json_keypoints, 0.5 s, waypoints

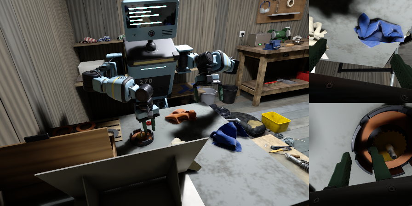R 565 -117 41, 0 4 -100, 27 -96 -4, 33. L 588 195 173, 52 -8 -85, 14 99 -1, 110. Base. Camera 1360 -221 558, -90 16 -42, 20 98 -7
{"right": {"points": [565.3, -121.9, 160.5, 557.6, -91.1, 41.8, 571.9, -142.3, 39.5]}, "left": {"points": [526.2, 203.9, 275.5, 597.2, 259.0, 172.7, 579.2, 130.2, 173.6]}, "base": [0.0, 0.0, 0.000]}

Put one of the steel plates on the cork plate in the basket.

{"right": {"points": [564.7, -122.1, 189.0, 557.1, -91.3, 70.3, 571.3, -142.4, 68.0]}, "left": {"points": [525.9, 204.4, 274.4, 596.4, 259.5, 171.4, 579.3, 130.7, 172.8]}}
